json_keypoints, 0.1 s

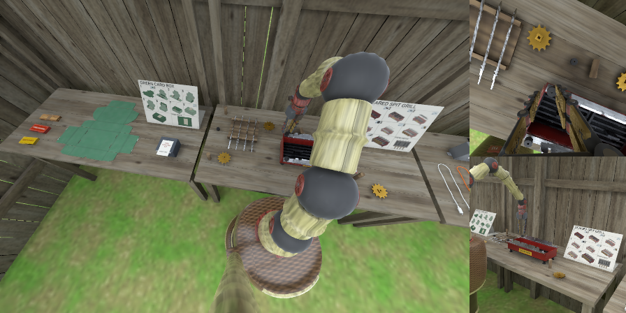R 562 -246 164, 0 0 -100, 9 -100 0, 36. Base. Camera 41 176 922, 46 -9 -88, -18 -98 0
{"arm": {"points": [561.7, -245.6, 284.2, 559.2, -217.5, 164.2, 564.5, -273.7, 164.2]}, "base": [0.0, 0.0, 0.000]}

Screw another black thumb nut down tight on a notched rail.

{"arm": {"points": [584.6, -204.4, 279.3, 581.9, -176.2, 159.3, 587.2, -232.3, 159.2]}}
